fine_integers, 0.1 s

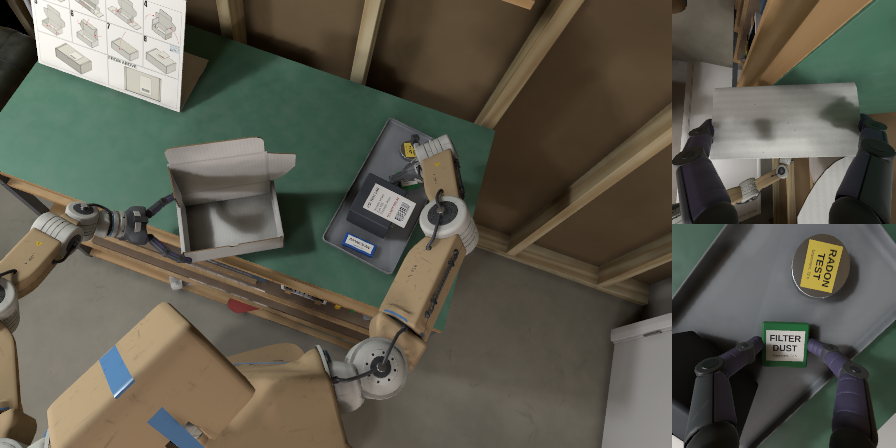R 491 -587 20, 26 -1 -97, -5 -100 0, 49, tips 0 -31 146, 0 34 146. L 486 2 42, -7 -84 -53, 100 -8 0, 126, tips 0 85 138, 0 -83 140. Base. Camera -7 -122 1230, 32 -18 -93, -28 -96 9
49136,-58744,2023,31098,-706,4113,4853,0,-3135,14589,0,3378,14626,48575,206,4197,16888,15543,-9311,12610,0,8542,13813,0,-8298,13970,0,0,0

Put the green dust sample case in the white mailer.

49065,-58752,3387,31112,-711,4112,3353,0,-803,13911,0,-3,13543,48568,201,4193,16898,15526,-9295,12610,0,6541,14641,0,-4785,14950,-2,-5,-1
